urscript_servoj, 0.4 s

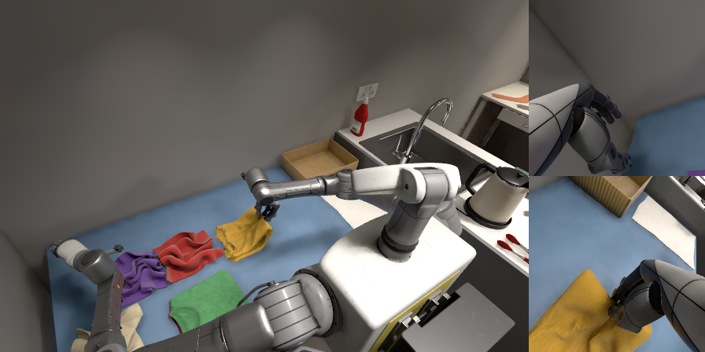R joints 58 23 -64 97 59 -113 169, 599 -36 105, 1 33 -94, -3 -94 -33, 0, tips 18 48 131, 23 64 136, 7 62 134, -11 57 131. L joints 21 63 -35 79 -2 -37 84, 716 630 144, 41 23 -88, -78 -41 -47, 59, tips 12 -13 134, 25 -89 136, 7 -88 135, -11 -90 131. Torso joints 796. Base. Camera -120 446 1081, 63 -42 -66, -52 -85 5
servoj([1.0104, 0.4083, -1.1170, 1.6952, 1.0289, -1.9707, 2.9510]) # right
rq_move(255) # right
set_thumb([0.018, 0.048, 0.131]) # right
set_index([0.023, 0.064, 0.136]) # right
set_middle([0.007, 0.062, 0.134]) # right
set_ring([-0.011, 0.057, 0.131]) # right
servoj([0.3652, 1.1004, -0.6102, 1.3794, -0.0401, -0.6545, 1.4634]) # left
rq_move(109) # left
set_thumb([0.012, -0.013, 0.134]) # left
set_index([0.025, -0.089, 0.136]) # left
set_middle([0.007, -0.088, 0.135]) # left
set_ring([-0.011, -0.090, 0.131]) # left
set_torso([0.796])
set_base([0.000, 0.000, 0.0000])

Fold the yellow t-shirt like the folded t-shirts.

servoj([1.1178, 0.4565, -1.1287, 1.7558, 1.1817, -1.8742, 2.9986]) # right
set_thumb([0.020, 0.070, 0.120]) # right
set_index([0.022, 0.044, 0.127]) # right
set_middle([0.006, 0.054, 0.130]) # right
set_ring([-0.011, 0.058, 0.131]) # right
servoj([0.3651, 1.1014, -0.6101, 1.3806, -0.0394, -0.6553, 1.4633]) # left
rq_move(108) # left
set_thumb([0.013, -0.013, 0.134]) # left
set_base([0.000, 0.000, -0.0002])
